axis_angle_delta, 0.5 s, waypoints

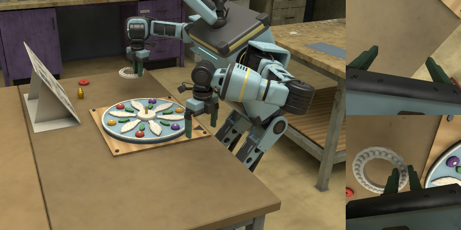R 411 -242 120, 0 -1 -100, -36 93 -1, 22. L 405 407 145, -1 0 -100, -96 -30 1, 110. Base. Camera 1001 1499 835, -36 -81 -46, -92 40 1

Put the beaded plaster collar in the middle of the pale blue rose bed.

right position: 2.7 19.3 0.0; rotation: 0.02 0.11 0.99 0.5; gripper: 1.2
left position: 0.0 0.0 -0.1; rotation: -0.51 0.61 0.61 0.1
base: 0.0 0.0 0.0
